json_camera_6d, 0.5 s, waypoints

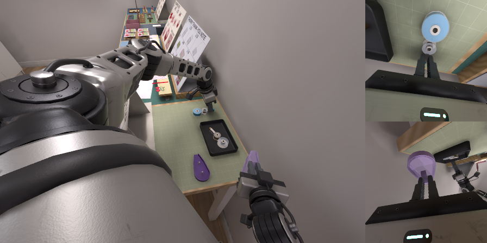R 227 143 492, 24 -36 90, -97 -19 18, 11. L 139 -68 776, 29 61 74, -20 -71 67, 8. Base. Head 53 47. Camera 543, 0 -69 -73
{"right": {"position": [0.227, 0.143, 0.492], "rotation": [-0.108, 0.915, 0.388, -0.966, -0.189, 0.178], "gripper": 0.011}, "left": {"position": [0.139, -0.068, 0.776], "rotation": [-0.936, 0.343, 0.080, -0.203, -0.711, 0.673], "gripper": 0.008}, "base": [0.000, 0.000, 0.000], "head": [0.921, 0.814]}

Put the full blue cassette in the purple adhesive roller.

{"right": {"position": [0.227, 0.143, 0.492], "rotation": [-0.108, 0.915, 0.388, -0.966, -0.189, 0.178], "gripper": 0.000}, "left": {"position": [0.135, -0.084, 0.741], "rotation": [-0.918, 0.395, 0.033, -0.277, -0.699, 0.660], "gripper": 0.000}, "base": [0.000, 0.000, 0.000], "head": [0.920, 0.814]}
